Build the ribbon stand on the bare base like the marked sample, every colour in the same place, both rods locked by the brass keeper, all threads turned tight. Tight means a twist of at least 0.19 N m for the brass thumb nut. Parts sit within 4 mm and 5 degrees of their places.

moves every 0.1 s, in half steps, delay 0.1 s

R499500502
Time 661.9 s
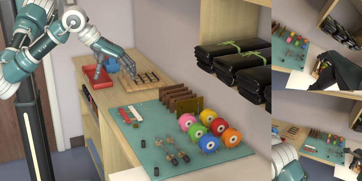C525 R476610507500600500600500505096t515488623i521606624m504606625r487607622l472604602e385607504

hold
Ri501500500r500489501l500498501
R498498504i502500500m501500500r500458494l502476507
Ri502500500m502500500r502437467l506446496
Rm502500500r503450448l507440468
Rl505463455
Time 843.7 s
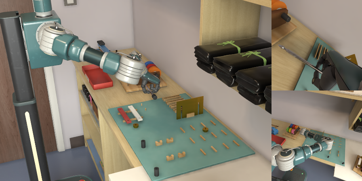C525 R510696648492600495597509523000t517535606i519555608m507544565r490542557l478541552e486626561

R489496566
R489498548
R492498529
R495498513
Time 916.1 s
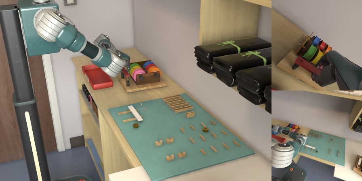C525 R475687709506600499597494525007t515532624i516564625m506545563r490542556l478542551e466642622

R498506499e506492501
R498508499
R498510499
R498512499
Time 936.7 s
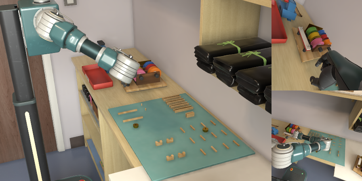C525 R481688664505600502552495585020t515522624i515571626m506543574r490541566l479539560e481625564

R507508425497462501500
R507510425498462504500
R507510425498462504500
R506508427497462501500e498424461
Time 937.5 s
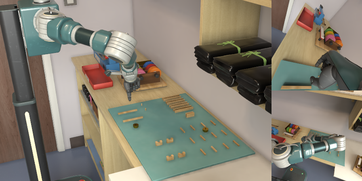C525 R484691632502600502501498600020t515522624i515571626m506543574r490541566l479539560e480597542

R506504462497482501500e504464502
R499504470497484501500e486506479
R496502473500484500500
R497502471500484500500
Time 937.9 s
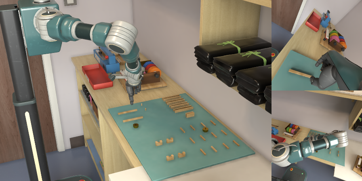C525 R486692624502600502487499599020t515522624i515571626m506543574r490541566l479539560e481588542

R499504462499480502500
R503504445497472501500
R505506433498464499500
R506506427500462500500
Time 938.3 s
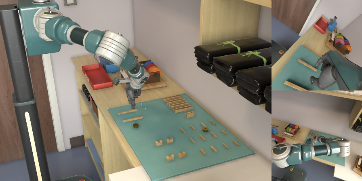C525 R487693614501600501470500596020t515522624i515571626m506543574r490541566l479539560e474594533

R507508425499462502500
R507508425497462501500e487500487
R507508429498462499500e493496492
R508506432498464499500
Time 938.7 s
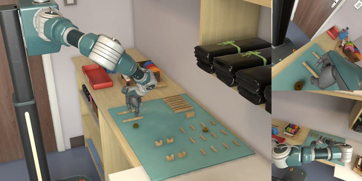C525 R488695597500600500445500583020t515522624i515571626m506543574r490541566l479539560e468596528

R505510442497470501500
R501518462497482501500
R500520482500490500500
hold
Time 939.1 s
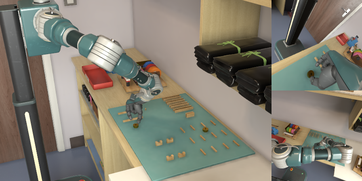C525 R489698586500600500430500572020t515522624i515571626m506543574r490541566l479539560e467597527

hold
hold
R500510500498500499500
R503518499
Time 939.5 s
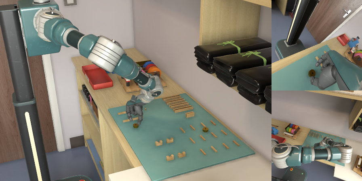C525 R490699586500600500429500571020t515522624i515571626m506543574r490541566l479539560e468597527

R502520501498500499500
R502518501
hold
R497502501
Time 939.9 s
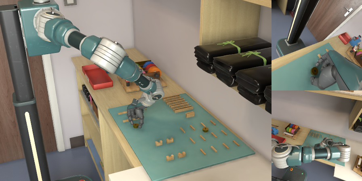C525 R491704585500600499429501571020t515522624i515571626m506543574r490541566l479539560e469599529

hold
Rt500505500i500494500
hold
Ri500494500
Rt500504500i500494500
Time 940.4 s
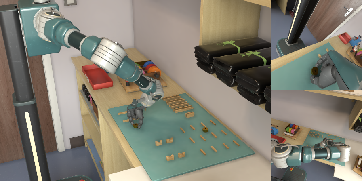C525 R491704585500600499429501571013t515526624i515567626m506543574r490541566l479539560e469600529

Ri500494500
Rt500501500i500498499
Rt500504499i501495498l500500499
Rt500508498i501491497m500500497r500500497l500500497
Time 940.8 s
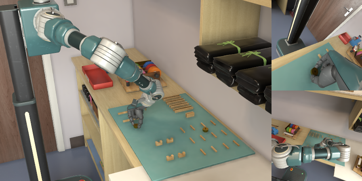C525 R491704585500600499429501571011t515527625i515564626m506543574r490541566l479539560e469600529

Rt500509498l501500497
Rt501509498m500500497r500500497
Rm500500497r500500497l501501497
Rm500500497
